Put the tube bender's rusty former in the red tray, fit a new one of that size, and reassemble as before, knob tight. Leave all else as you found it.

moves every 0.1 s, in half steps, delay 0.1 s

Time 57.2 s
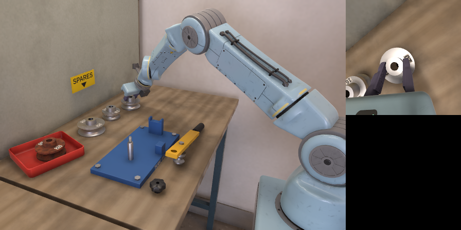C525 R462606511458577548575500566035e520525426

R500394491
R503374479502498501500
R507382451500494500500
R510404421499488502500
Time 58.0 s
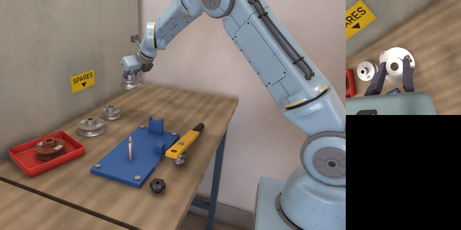C525 R465575485453578542566499575035e532496403

R514494377499484502500
R514494377499482502500
R515494373499482502500
R516494374499482502500
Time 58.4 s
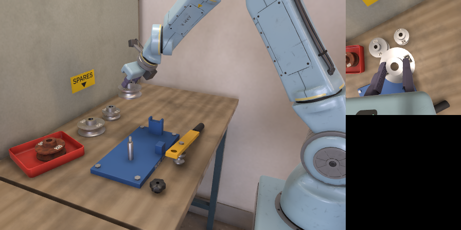C525 R468575459448578535556500583035e543486394

R514494374499482502500
R514494377499482502500
R515496373501482503500
R515496380501484503500
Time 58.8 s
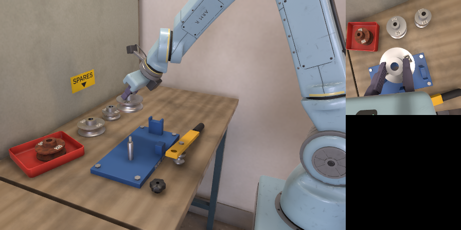C525 R471575432443578528544500590035e554479388

R513504395499486502500
R510512418499488502500e517498507
R504526452e500510528
R501532482499498502500e488516537
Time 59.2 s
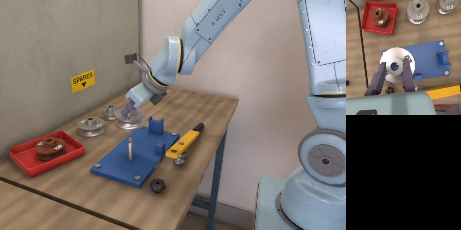C525 R474578412440577523535499594035e558478389

R501522498e490512526
Re497504510
hold
R501494498
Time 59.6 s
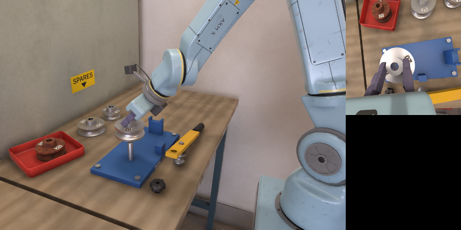C525 R474582411440577523535500594035e556480392

R501496498
R500504496
R500512496
R499518497499498502500
